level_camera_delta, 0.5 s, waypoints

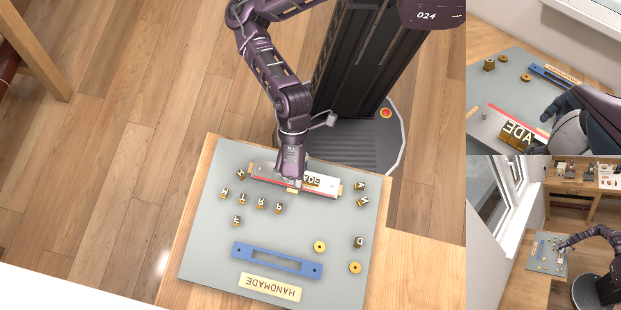R 162 996 312, 28 96 -9, -26 -1 -96, 24, tips 13 14 105, 13 64 106, 5 38 59, -8 34 53, -18 33 48. Base. Camera 1071, 0 94 35, 100 0 0

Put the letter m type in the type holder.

R344505476493512474499t500500500i500501500m500499502r500500503l500500501 B500500500
